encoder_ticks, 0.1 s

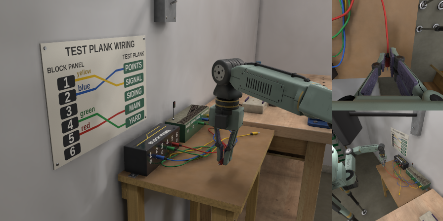R joints -84 108 76 112 -112 -96 -118, 617 174 930, 0 0 -100, -100 6 0, 10. Torso joints 589. Base. Camera 409 970 1304, 43 -86 -28, -90 -44 0
1095,3274,2909,3323,772,957,701,10,589,0,0,2048

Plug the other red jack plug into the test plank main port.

1156,3284,2885,3296,757,930,826,0,588,0,0,2048
